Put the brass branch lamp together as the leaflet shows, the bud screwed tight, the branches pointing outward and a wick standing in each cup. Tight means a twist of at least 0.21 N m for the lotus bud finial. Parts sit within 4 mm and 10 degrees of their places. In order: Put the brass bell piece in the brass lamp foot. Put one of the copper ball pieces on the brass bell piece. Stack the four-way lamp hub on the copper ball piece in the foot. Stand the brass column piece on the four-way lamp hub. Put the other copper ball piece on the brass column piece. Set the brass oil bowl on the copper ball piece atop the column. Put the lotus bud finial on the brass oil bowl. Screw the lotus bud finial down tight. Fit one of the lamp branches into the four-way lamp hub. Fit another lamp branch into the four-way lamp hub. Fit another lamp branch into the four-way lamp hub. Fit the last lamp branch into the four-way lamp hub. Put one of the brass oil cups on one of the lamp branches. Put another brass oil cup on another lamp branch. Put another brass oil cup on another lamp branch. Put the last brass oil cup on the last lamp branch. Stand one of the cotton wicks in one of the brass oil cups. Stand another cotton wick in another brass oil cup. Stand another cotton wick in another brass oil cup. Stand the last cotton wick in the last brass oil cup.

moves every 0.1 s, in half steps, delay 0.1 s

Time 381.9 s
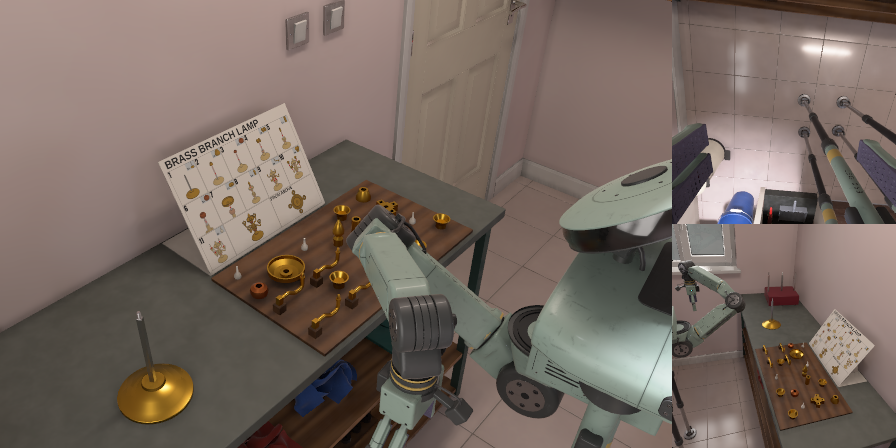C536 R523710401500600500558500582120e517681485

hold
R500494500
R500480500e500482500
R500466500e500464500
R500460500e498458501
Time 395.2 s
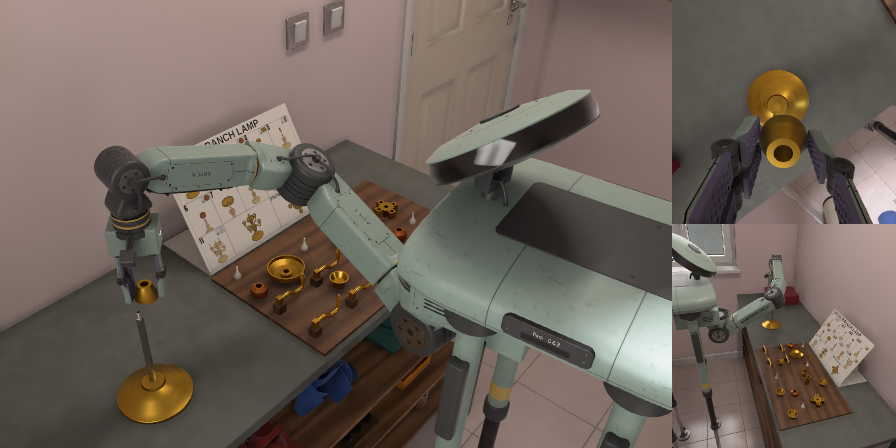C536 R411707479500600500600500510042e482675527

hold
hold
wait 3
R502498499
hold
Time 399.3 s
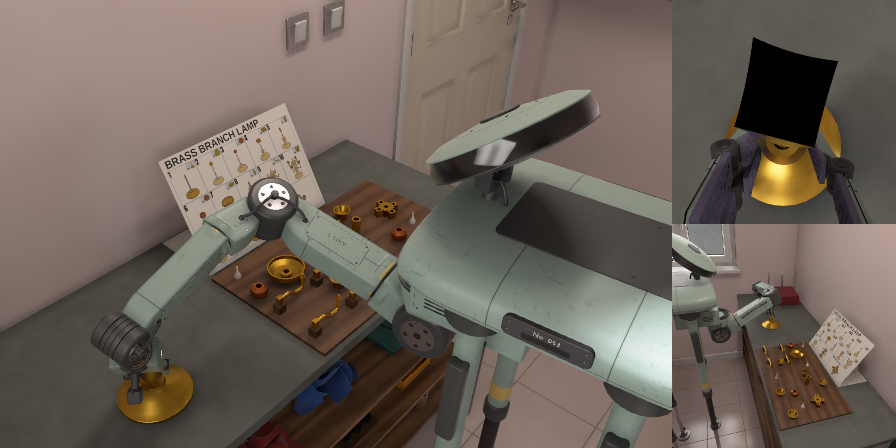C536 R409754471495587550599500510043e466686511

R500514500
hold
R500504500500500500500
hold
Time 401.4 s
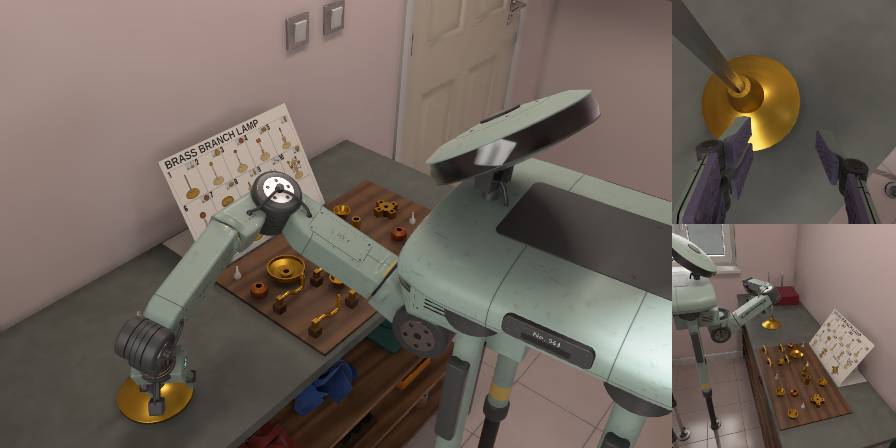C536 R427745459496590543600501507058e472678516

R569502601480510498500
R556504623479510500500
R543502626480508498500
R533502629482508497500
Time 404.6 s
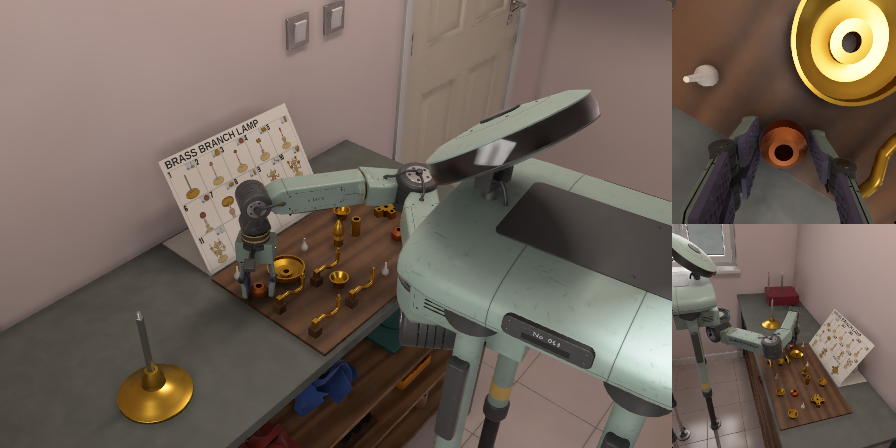C536 R454763544500600500599500490042e542707564

hold
hold
hold
R500484500
R497464497
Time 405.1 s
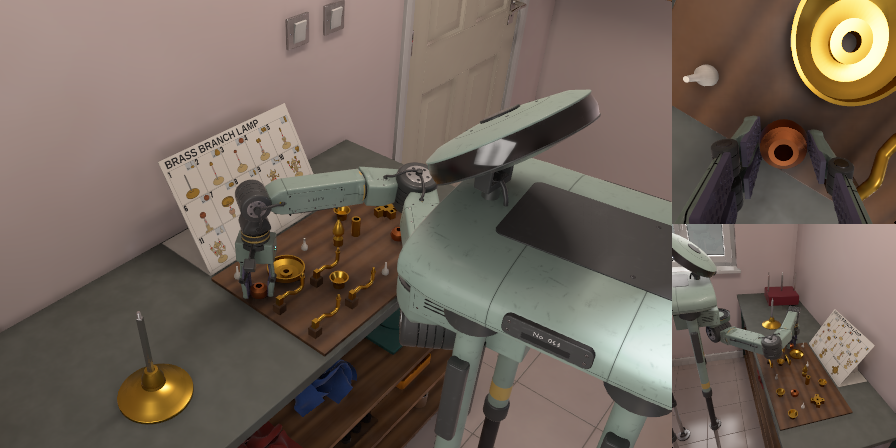C536 R454762544500600500599500490042e542706564

R489438483
R477418467500502500500
R462408446500504500500
R451414429
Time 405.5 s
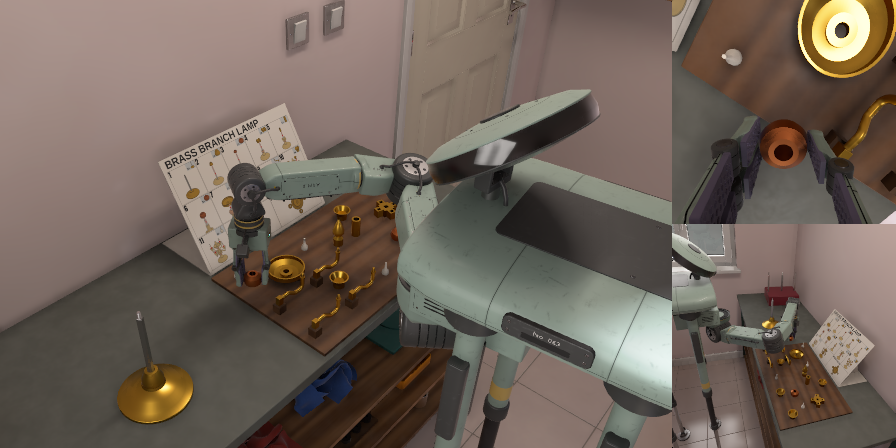C536 R450746537500600500599500488042e536697562

R443418417500504500500
R441426414500504500500
R437428409500504500500
R438434411500504500500
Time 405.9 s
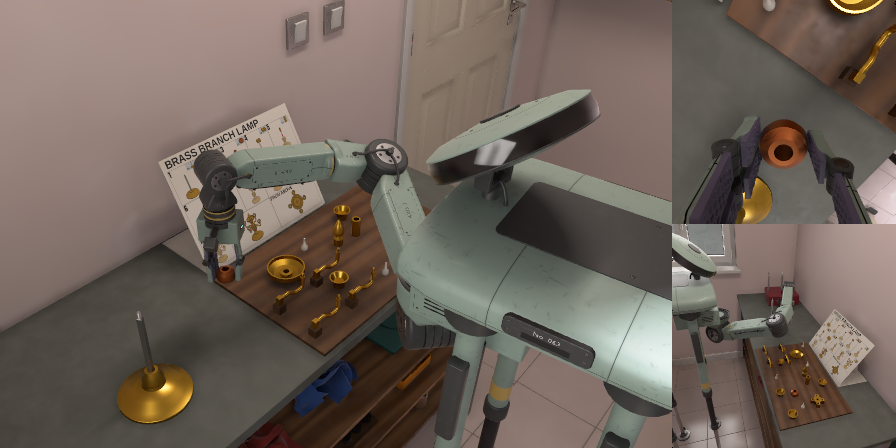C536 R437729518500600500599500486042e517686555

R435432408498504501500
R435432408498504501500
R437436407501504502500
R437440407501504502500
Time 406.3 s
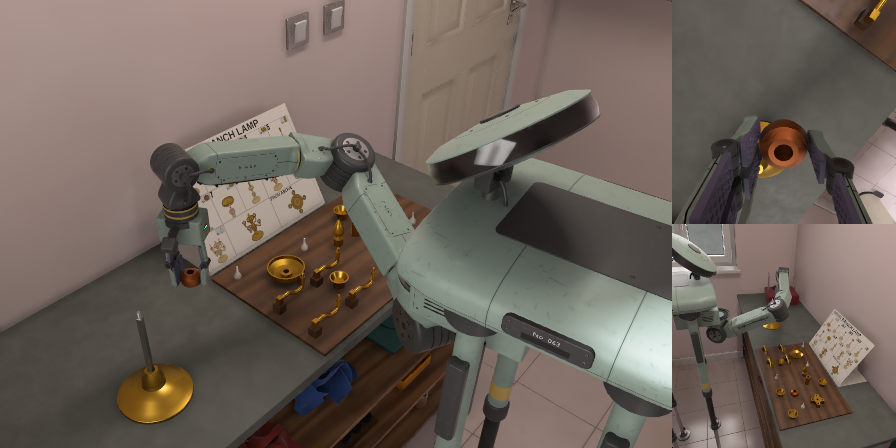C536 R423715498500600500598500482042e498677542

R442450413
R450462422498502501500
R463478440
R475494461
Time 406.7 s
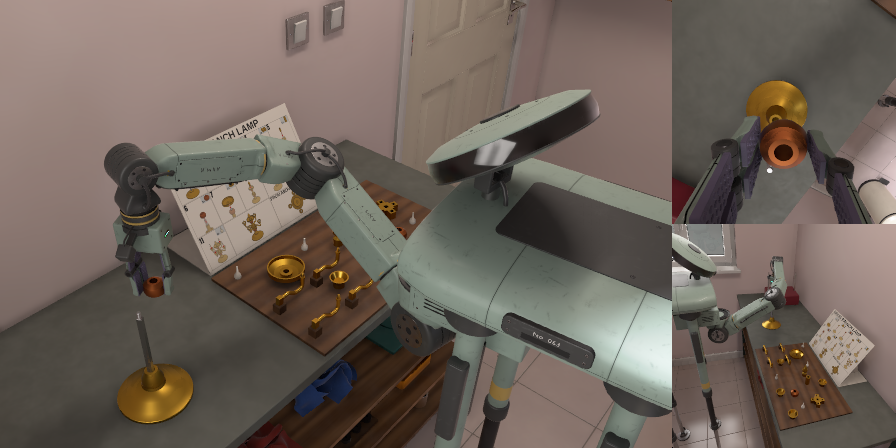C536 R413706481501600500598499481042e485672527

R487500482
hold
hold
hold
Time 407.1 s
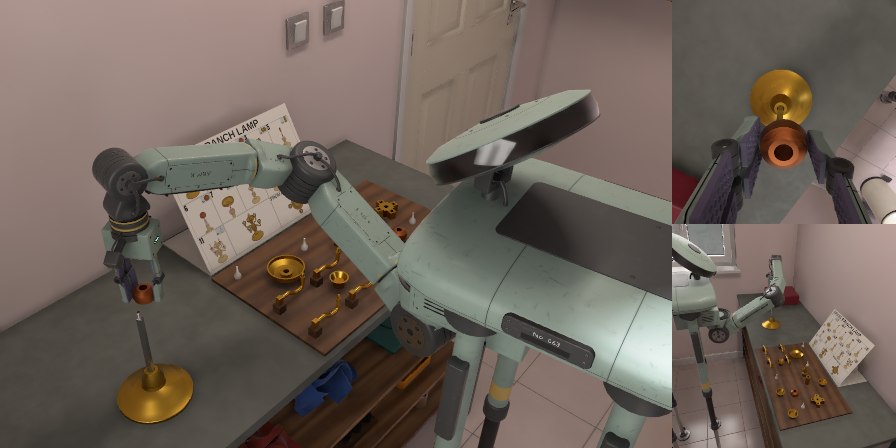C536 R411706478500600500598500481042e483672526

R495500488
R489504475
R488510473
R489516481
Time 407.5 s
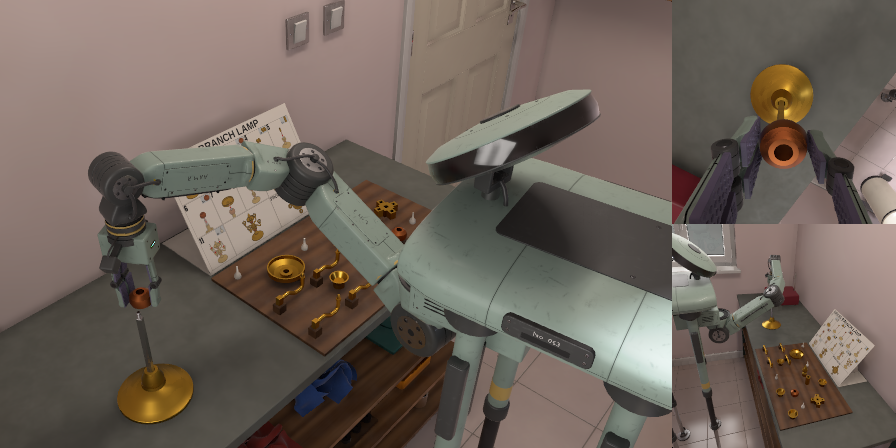C536 R409707474500600500598500481042e481673523

R495520491
R499524496
R500524500
R500524500
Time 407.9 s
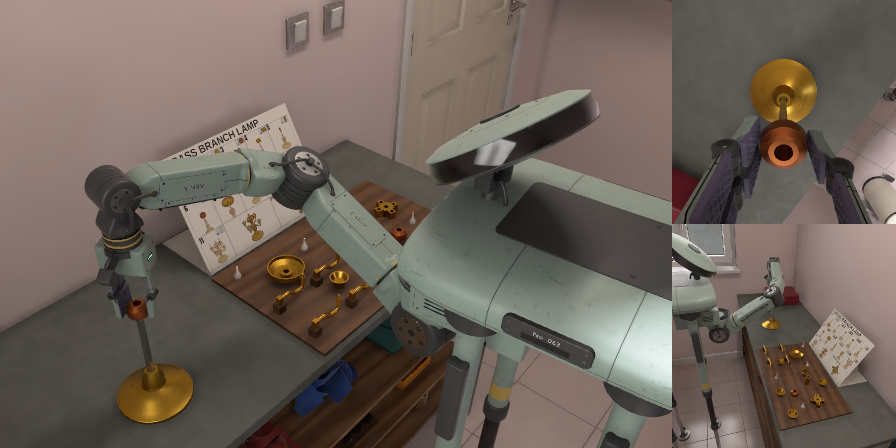C536 R409713473500600500598500481042e480675524

hold
hold
R500498500
hold
R500502500
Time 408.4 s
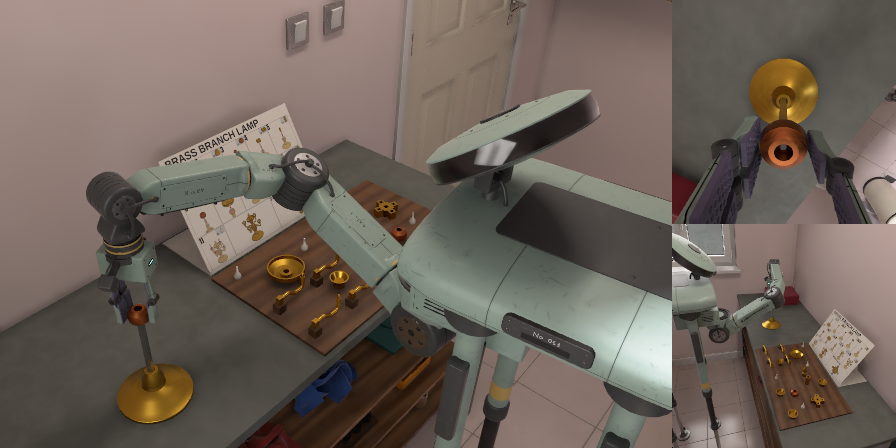C536 R408714473500600500598500481042e480676524

R500514500
R500524500503502500500
R500524500507502499500
R500520500513500497500
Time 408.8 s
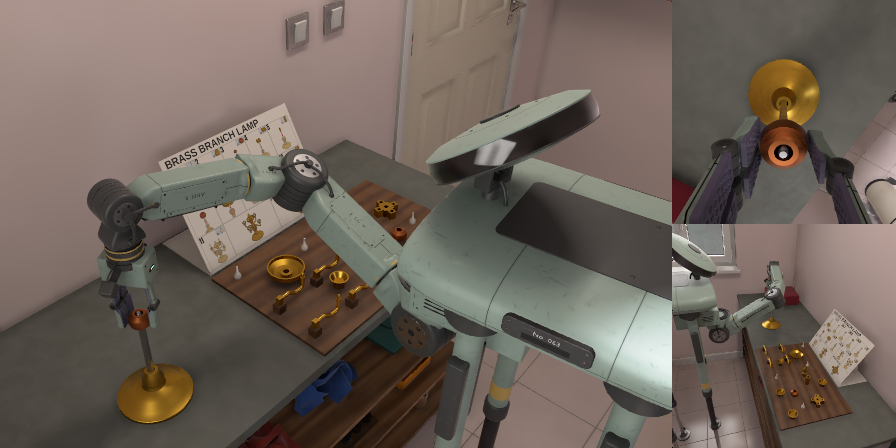C536 R408719473500600502598500480042e479677524

R500520497525500495500
R500524497533500493500
R500526497538500492500
R500526497538500492500
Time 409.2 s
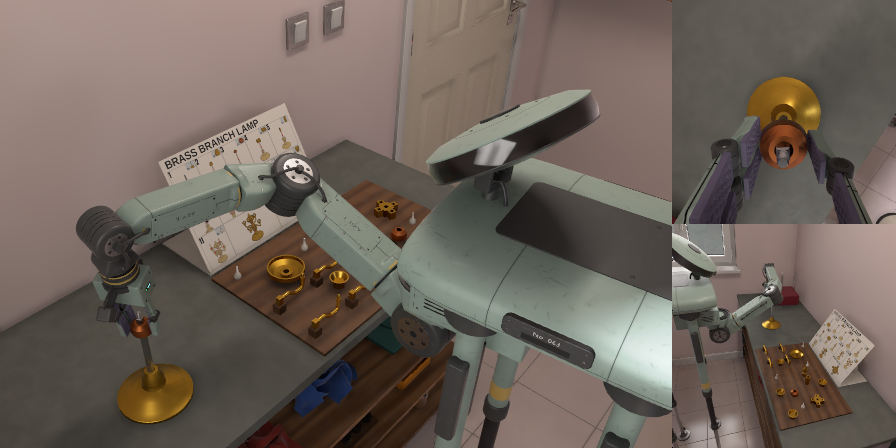C536 R408724472505597525598500480042e474675515

R500528497536500493500
R500526497533500493500
R499524498525500495500
R499524498512500498500
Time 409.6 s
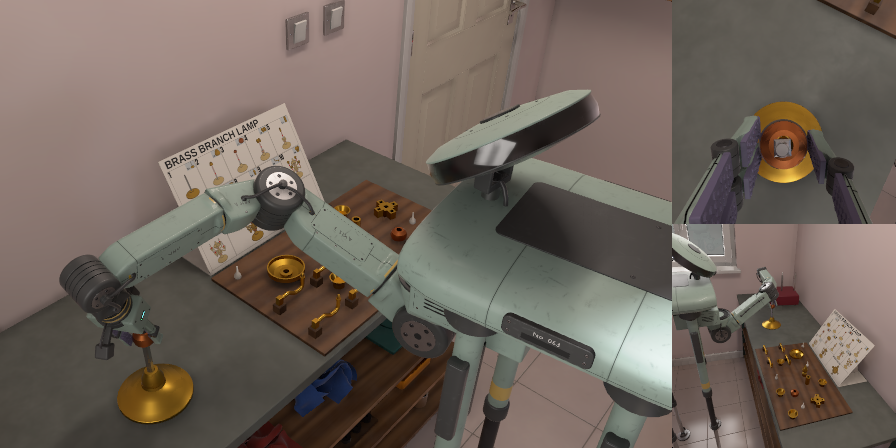C536 R408730472509588547598500480042e468675505

R500538500504500499500
R500558500
R500566500
R500562500
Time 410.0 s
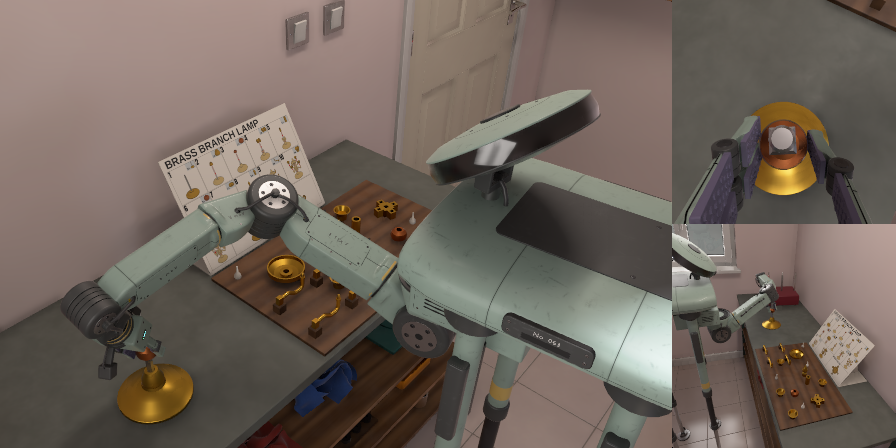C536 R408741472510587549598500480042e466680505

R500544500
R500530500
R500512500
hold
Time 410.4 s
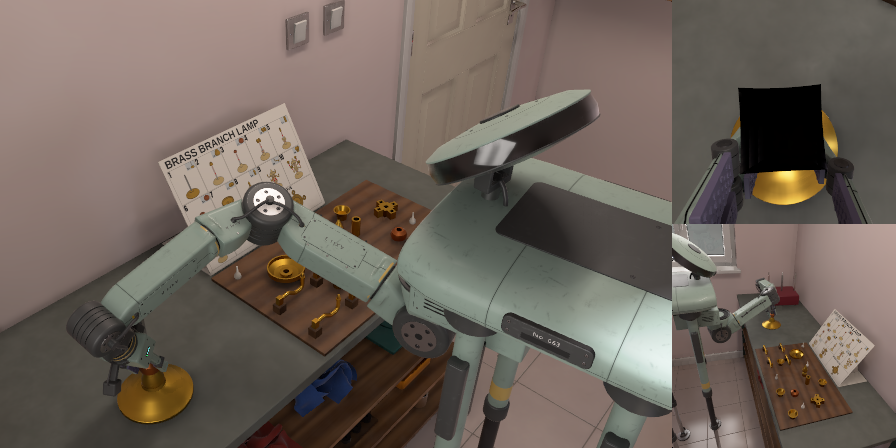C536 R408748472510587549598500480042e465684506

hold
R500500500
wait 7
R500500500500500500516
hold
hold
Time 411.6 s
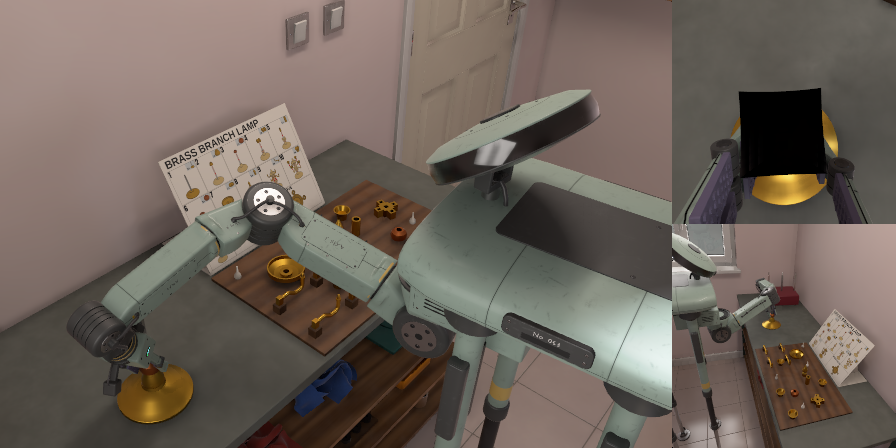C536 R408748472510587549598500480048e465684506

hold
hold
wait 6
R498500501
hold
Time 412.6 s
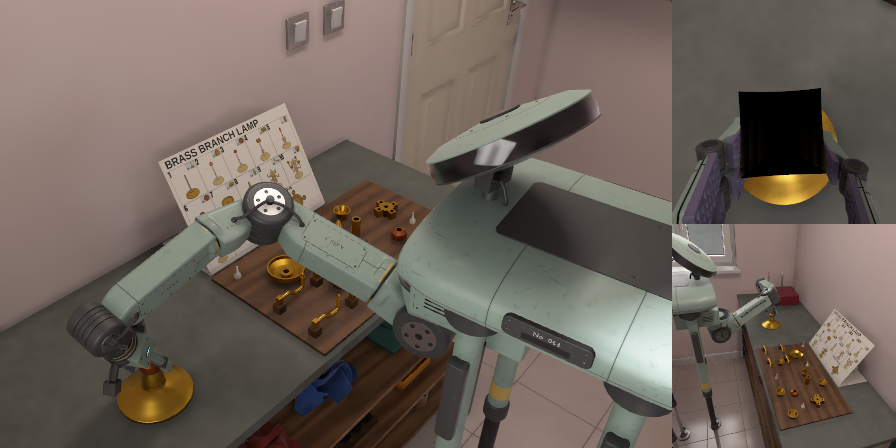C536 R408748472510587549598500480058e465684506

hold
R500498497
R499488490
R497474484
R497454484
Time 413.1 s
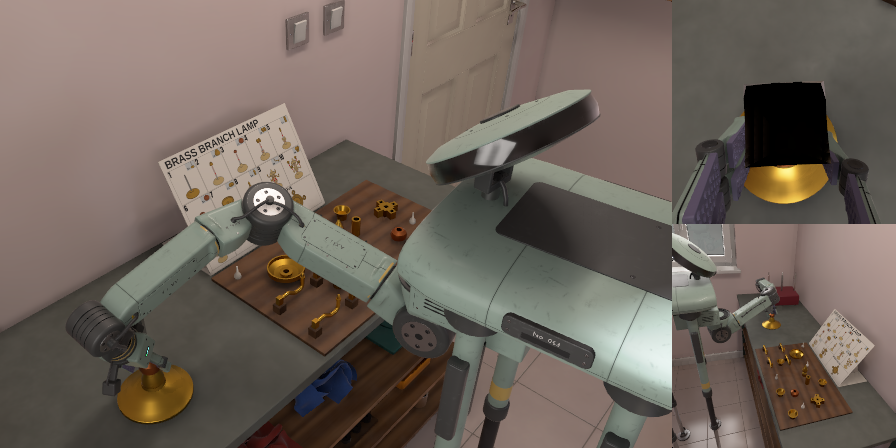C536 R408746471510587549598500480058e464683505

R500438494498502501500
R505430527496506501500
R510432565494510500526
R516442591493512501500
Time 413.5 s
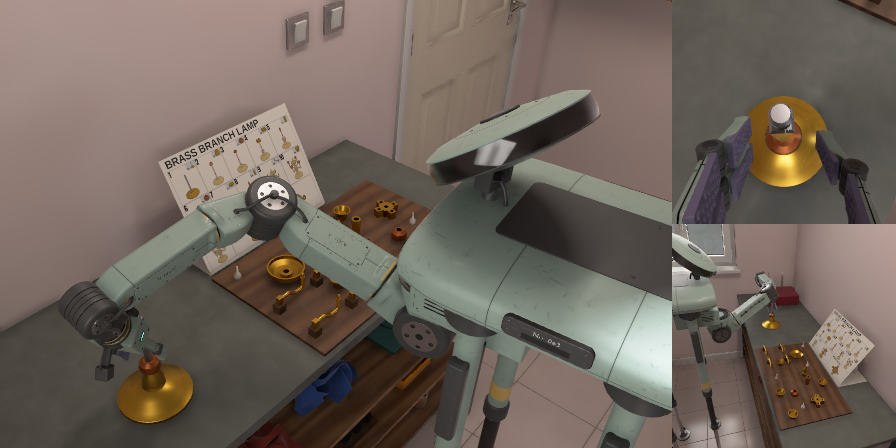C536 R408733473511588547597500477058e469676508

R521448608491514502500
R525456617491514502500
R528464620491514502500
R535474617493514504500
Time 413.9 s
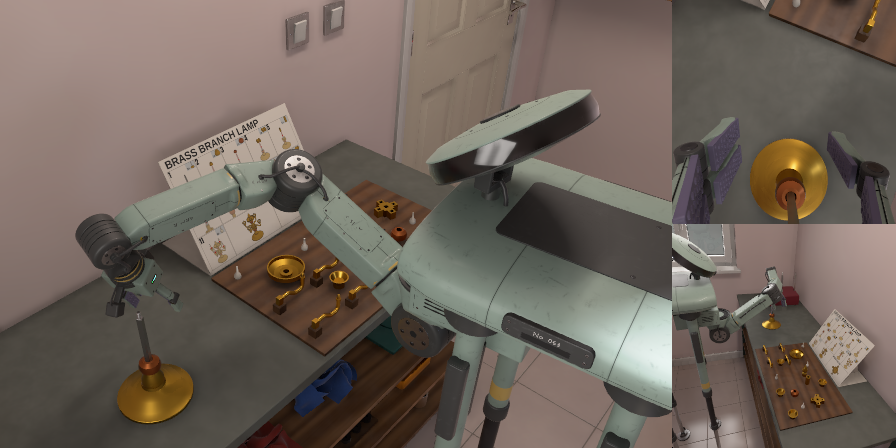C536 R413722497513591539595500468084e483671524

R544480614494514502500
R557488614494514502500e578500568
R563496606491514502500e579520572
R572506604493516504500e588524570
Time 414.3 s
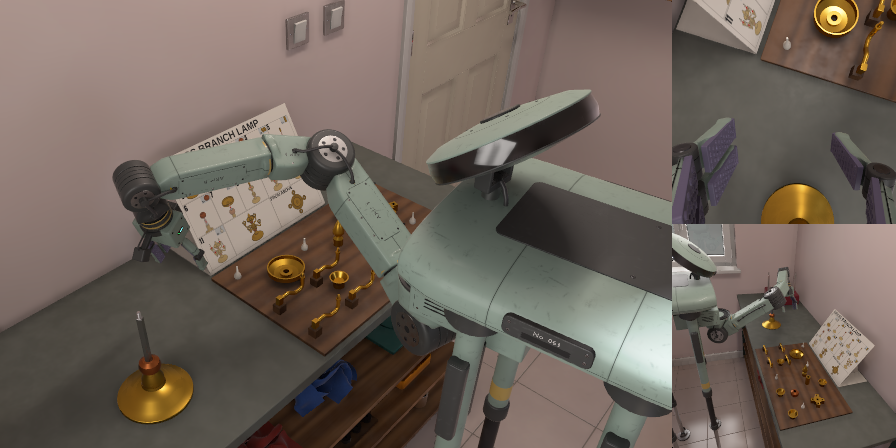C536 R423718522514593533591501458084e499672539

R578512596493514504500
R586518592493514504500
R590522589493514504500
R591526583494514502500
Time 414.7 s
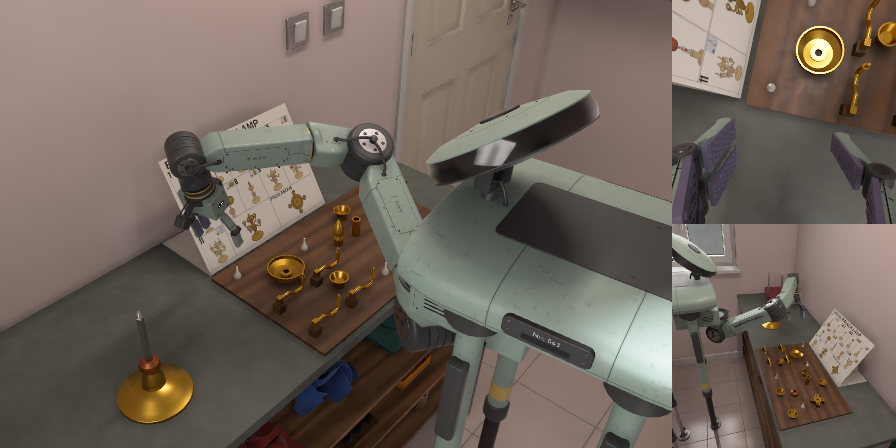C536 R441721544514596525586501449084e522675551

R591526583494514502500
R592526585493512504500
R594526583493512504500
R591526580493514504500
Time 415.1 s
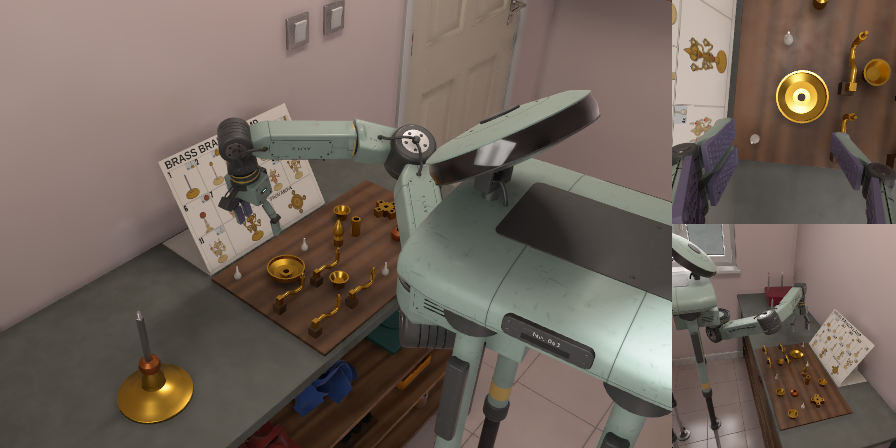C536 R460727562513597519580501441084e544681556

R592526585494514505500e592518498
R591526583494514505500e586514490
R594528583494514505500
R591528583494512505500
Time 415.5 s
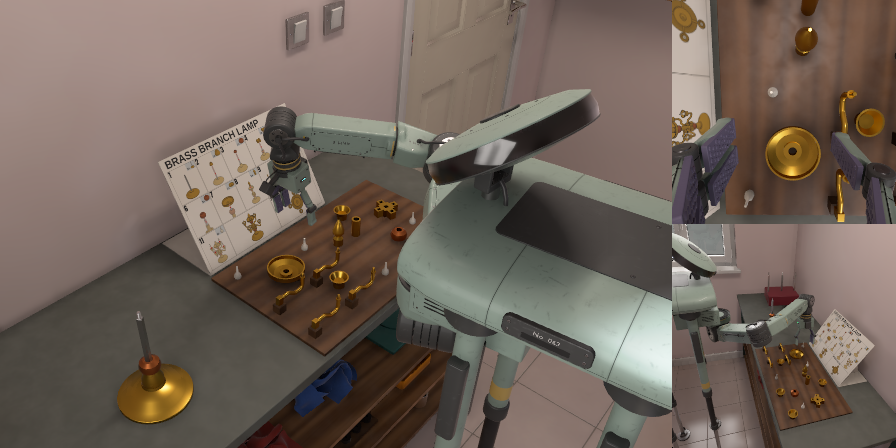C536 R480733580511599512574500432084e564686556

R592526585494512505500
R591526583495514504500
R592526585497514505500
R592526585495514507500
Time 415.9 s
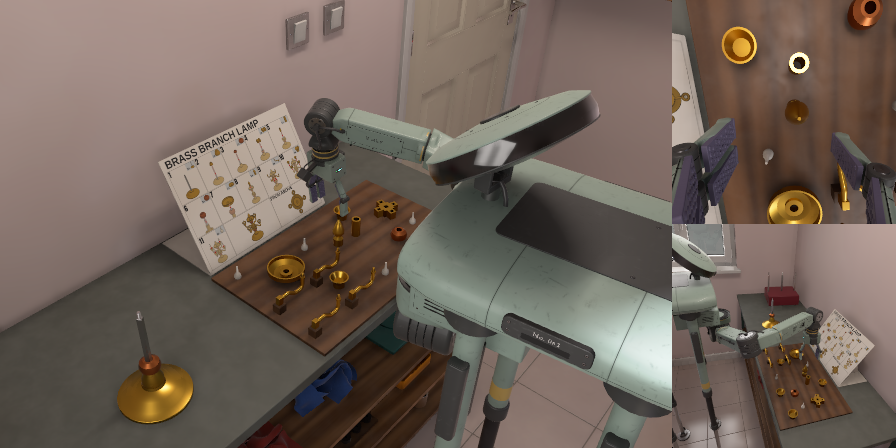C536 R500739599508599507567500426084e576692554

R592528585495514507500
R591530583497512505500
R590534581497512505500
R580538574497512505500
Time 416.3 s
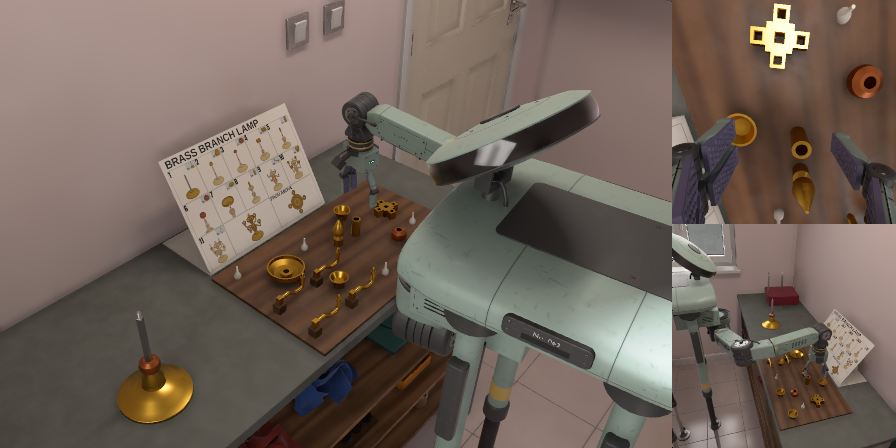C536 R520745618503600502559500419084e581699553

R567540561498510504500
R542536540501506502500
R522530523501504502500
R505516509
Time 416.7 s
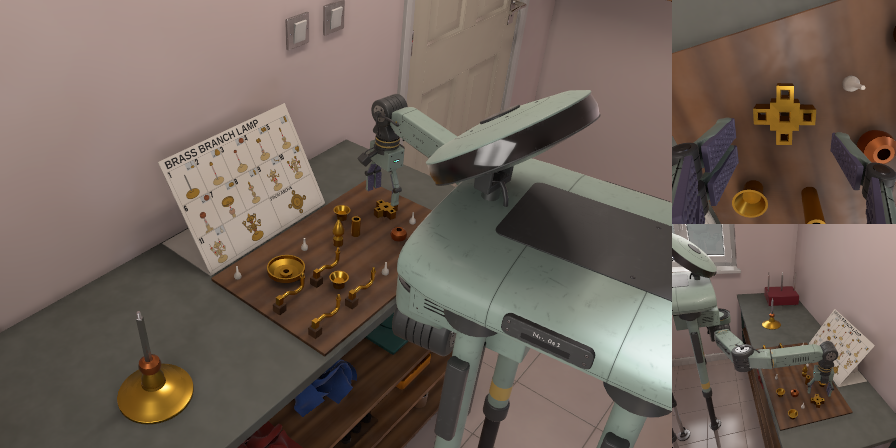C536 R533753629500600500554500416084e581704554

hold
hold
hold
R500510500
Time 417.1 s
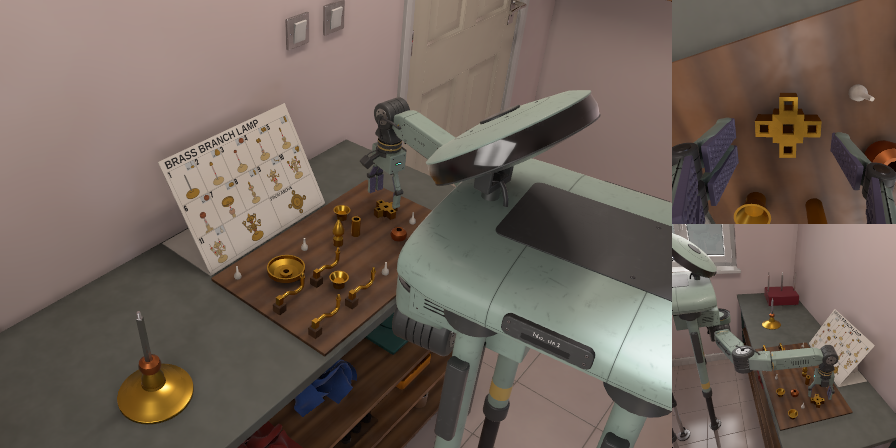C536 R533755630500600500553500415084e581704554

R499522498
R499534498
R500538500
R502532499
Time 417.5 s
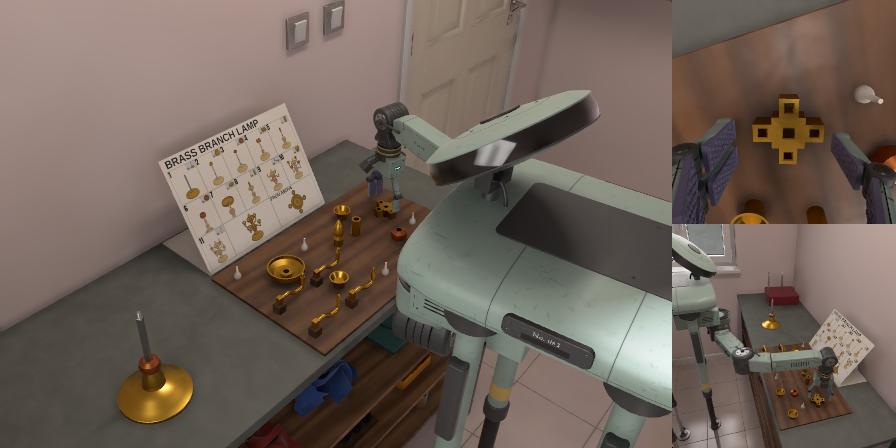C536 R533760630500600500553500415084e582707554

R500524500
R500512500
hold
hold
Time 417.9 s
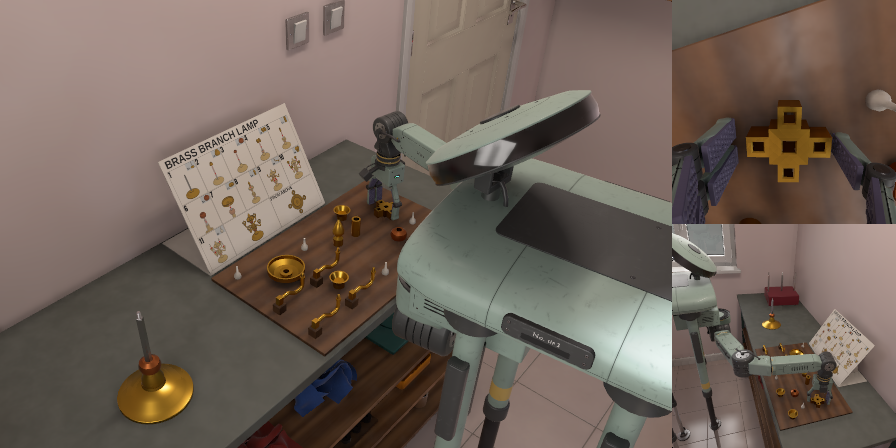C536 R533764630500600500553500415084e582709554

R500498500500500500479
hold
R500500500
hold
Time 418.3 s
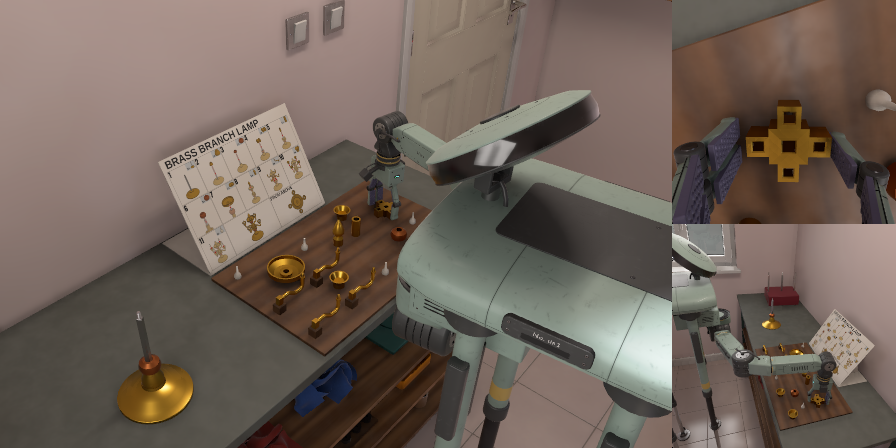C536 R533764630500600500553500415070e582709554

hold
hold
hold
hold
R500484500
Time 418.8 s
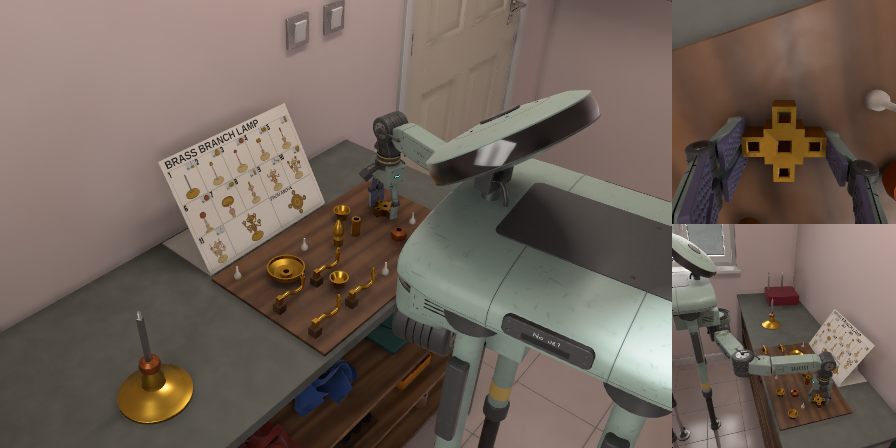C536 R533764630500600500553500415068e582709554

R496464495500498500500
R482438479500496500500
R465424459500492500500
R446428433500488500500
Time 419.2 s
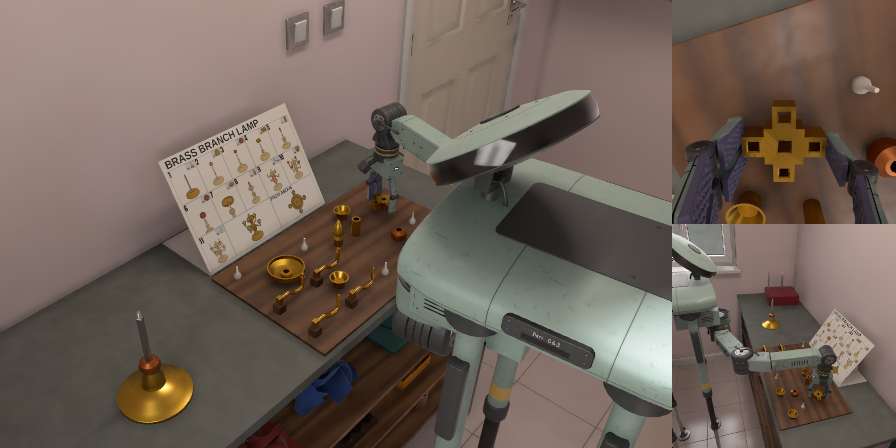C536 R529753625500600500556500417068e583703553

R432440416500486500500
R422452404499484498500
R419460401497484500500
R418466399498484501500
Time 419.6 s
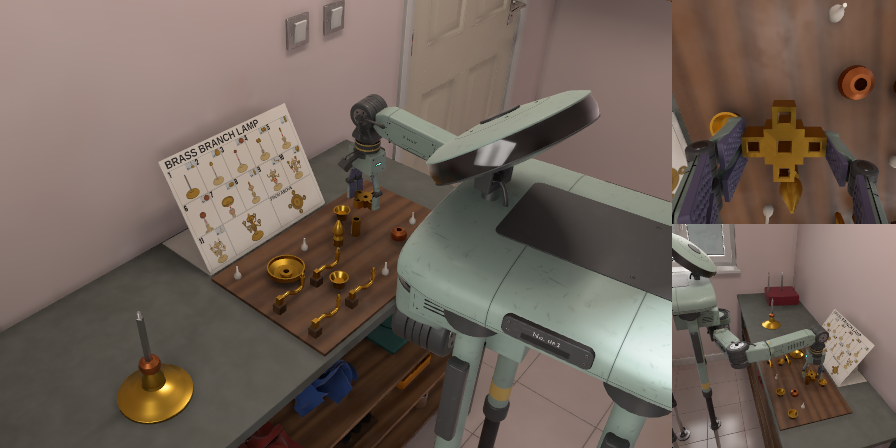C536 R513742605500600501565500424068e584696551

R419468401498484501500
R416468398498482501500
R416468398497482500500
R416468398497482500500
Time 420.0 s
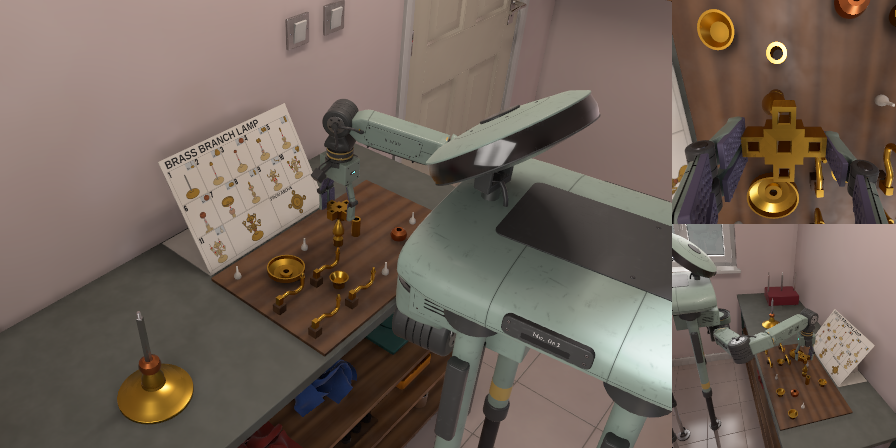C536 R496735583500600501574500433068e579691552

R419470401498484501500
R418468399498482501500
R419468401498482501500
R415468399498482501500
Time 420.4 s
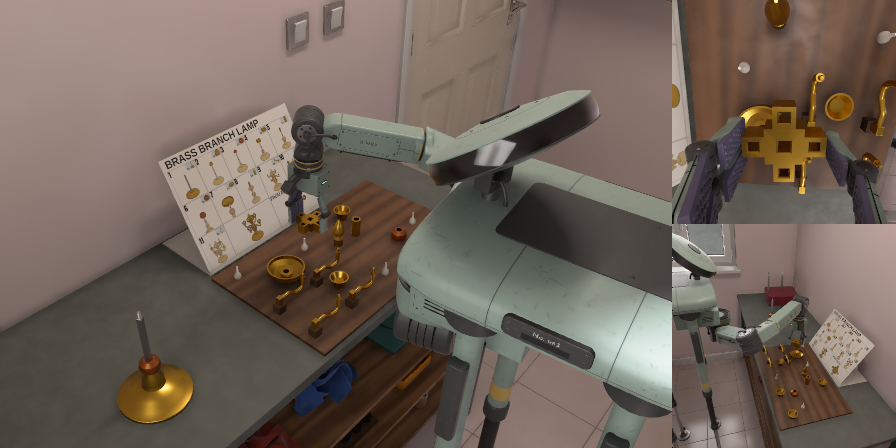C536 R479728561500600500582500443068e567685554

R415470399500484500500
R418468399500484500500
R416468398498482501500
R419468401498482501500e399492504
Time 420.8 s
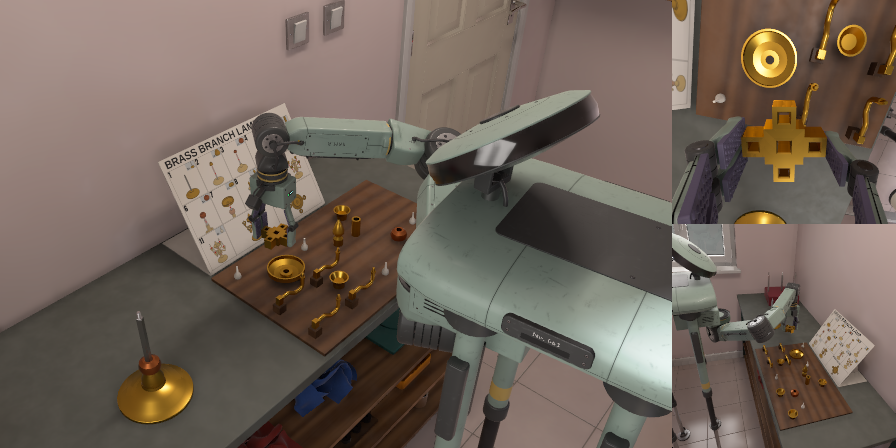C536 R461722538500600500589500454068e548678555

R420470402498484501500e391498501
R418470399498484501500e389486486
R420470402500484500500
R418468399500482503500e383496470
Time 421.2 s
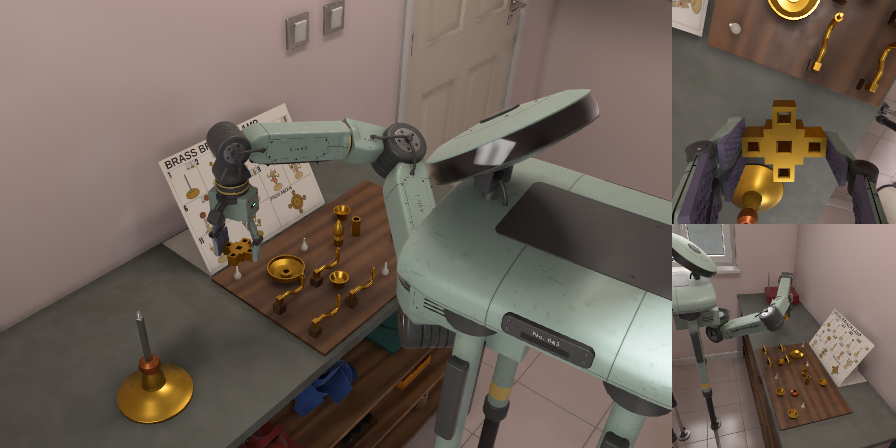C536 R444715517501600500594499466068e524675552

R418468402500484503500e381506464
R418472399498484501500
R419474401500484500500
R424478407501486502500
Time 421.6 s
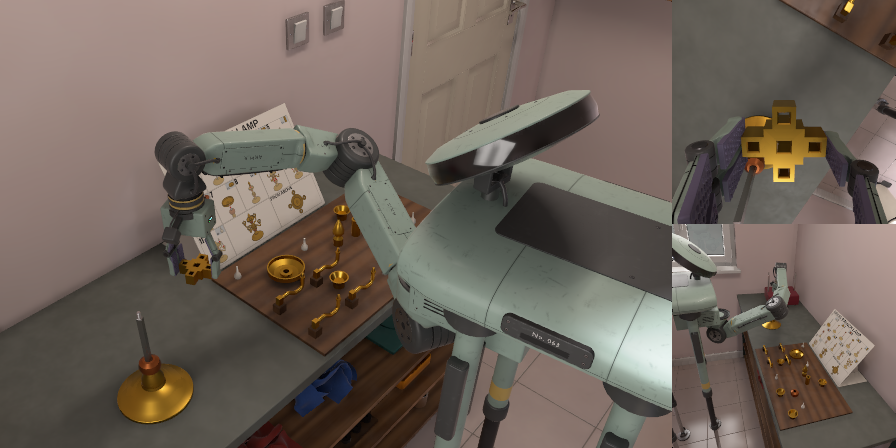C536 R426709495501600500597499478068e499675541

R432484419500488503500
R451492442
R470498465500498503500
R486500483
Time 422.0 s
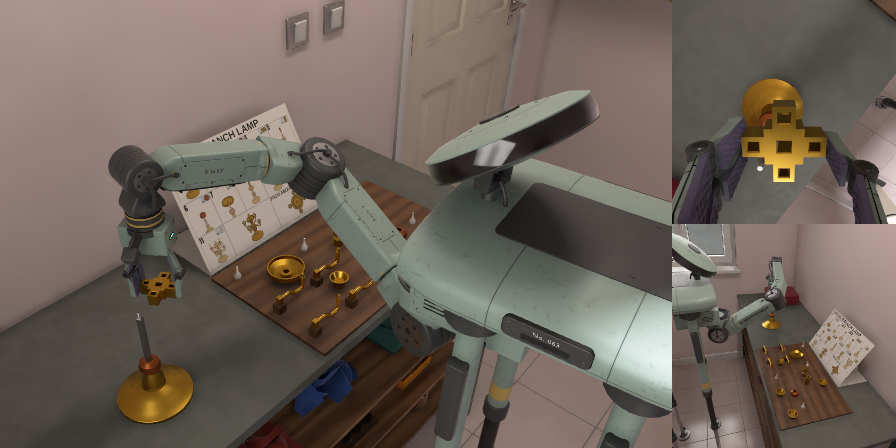C536 R415707481500600500599500483068e486673530

hold
R500498503500500500500
hold
R499498498
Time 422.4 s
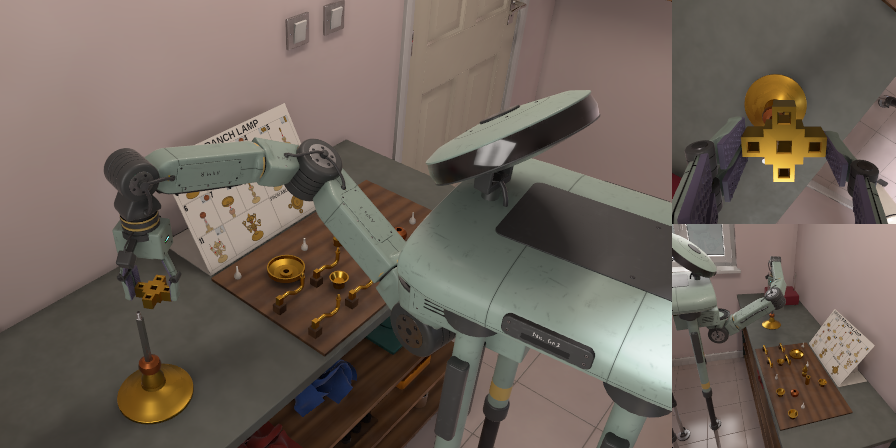C536 R415707480500600500599500483068e486673529

R492500491
R483500480500498500500
R476500471
R472502466498498501500
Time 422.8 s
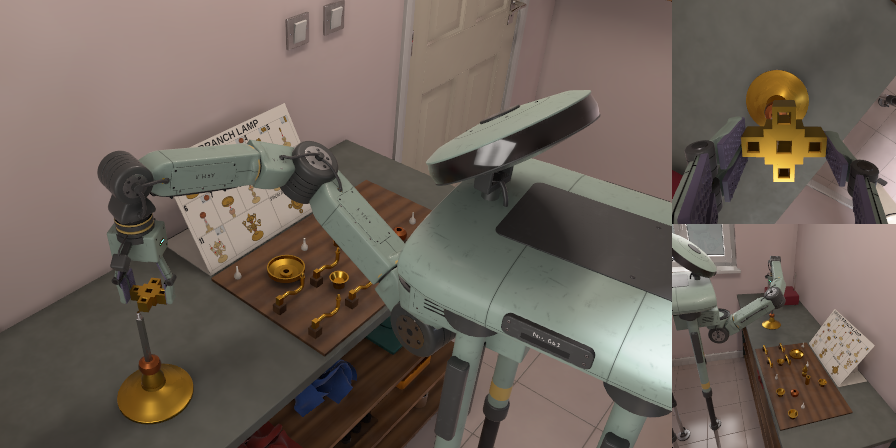C536 R411708476500600500599500484068e482674525

R478508474
R487516485
R495520494
R500524497
